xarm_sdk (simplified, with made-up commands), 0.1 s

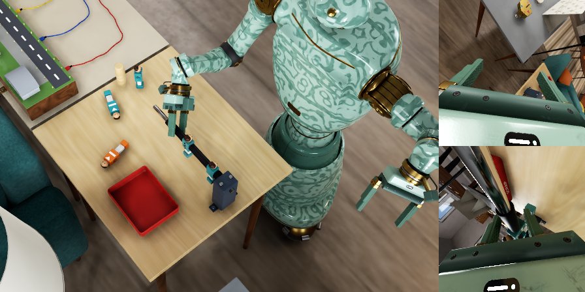R 527 -160 125, 57 58 -58, -71 0 -70, 46. L 370 468 396, 63 8 -77, 56 -74 38, 110. Base. Camera 1071 581 1688, -35 -35 -87, -76 64 5
right.set_servo_cartesian([527.1, -160.0, 125.2, -129.5, 24.2, -63.5])
right.set_gripper_position(358)
left.set_servo_cartesian([370.4, 467.5, 396.4, 154.1, -30.7, 51.3])
left.set_gripper_position(850)
base.move(0.0, 0.0, 0.0)

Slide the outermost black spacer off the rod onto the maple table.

right.set_servo_cartesian([526.7, -160.7, 125.2, -129.6, 24.2, -63.9])
right.set_gripper_position(347)
left.set_servo_cartesian([370.3, 467.3, 396.5, 154.1, -30.7, 51.3])
base.move(0.0, 0.1, 0.0)
